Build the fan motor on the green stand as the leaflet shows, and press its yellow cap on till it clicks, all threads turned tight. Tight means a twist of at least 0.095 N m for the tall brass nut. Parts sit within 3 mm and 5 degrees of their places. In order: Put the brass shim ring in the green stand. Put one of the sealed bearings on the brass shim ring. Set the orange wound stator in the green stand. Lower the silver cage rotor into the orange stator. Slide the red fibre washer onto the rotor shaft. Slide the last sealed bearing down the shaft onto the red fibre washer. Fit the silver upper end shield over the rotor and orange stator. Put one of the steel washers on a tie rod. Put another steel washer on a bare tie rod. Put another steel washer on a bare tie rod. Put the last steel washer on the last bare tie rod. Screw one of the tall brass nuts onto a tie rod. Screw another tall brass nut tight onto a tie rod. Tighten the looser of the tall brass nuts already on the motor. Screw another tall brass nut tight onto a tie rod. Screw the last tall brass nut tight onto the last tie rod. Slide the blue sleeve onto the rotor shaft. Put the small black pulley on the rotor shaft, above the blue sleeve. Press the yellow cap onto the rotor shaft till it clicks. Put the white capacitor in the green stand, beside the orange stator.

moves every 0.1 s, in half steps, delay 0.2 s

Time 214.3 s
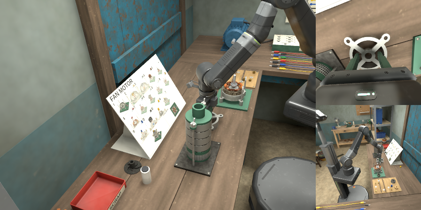C534 R540677473500600500559500581056e597545469

R503498501500500500460
R503500501500500500460
R501500502500500500460
R501498502500500500460
R502498499500500500490
R502498499500500500490
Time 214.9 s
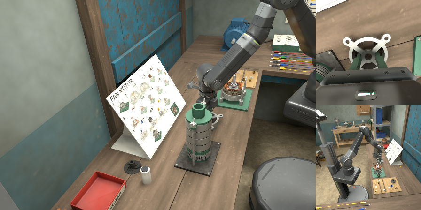C534 R540678473500600500559500581042e597546469

R503498501500500500490
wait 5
R502482499
R503462501
R508440509
R520426521500498500500
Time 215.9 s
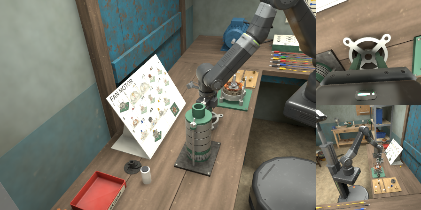C534 R540677473501600500559500581042e597545469

R535418537500496500500
R550420554500494500500
R560426562500492500500
R563432567500490500500
R567438569500490500500
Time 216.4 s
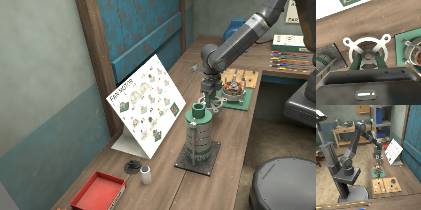C534 R546658480500600500557500582042e611533475

R569442573502488499500
R570446574502488499500
R570448574500488500500
R569456573500488500500
R565464570502490499500
